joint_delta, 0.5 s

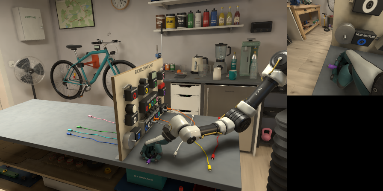R joints 28 19 69 -5 -56 74, 619 -442 -4, 44 20 -87, 42 -91 0, 1, tips 18 35 105, 19 57 107, 7 44 69, -10 40 61, -21 40 55. Torso joints 359. Base. Camera 1071 225 560, -53 -80 -29, -82 56 -5

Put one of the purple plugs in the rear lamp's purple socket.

R503504522507475495499t501510496i502489495m500500495r500501496l500501497 B500500500
